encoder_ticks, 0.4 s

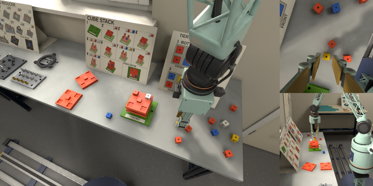R joints 27 28 129 1 23 52, 540 -255 70, 0 1 -100, -98 -18 0, 37. Torso joints 28. Camera 247 -213 619, 53 26 -81, 38 -92 -4
2353,2372,3516,2060,2306,2634,37,28

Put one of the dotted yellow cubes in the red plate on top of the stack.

2352,2373,3518,2050,2300,2647,37,28
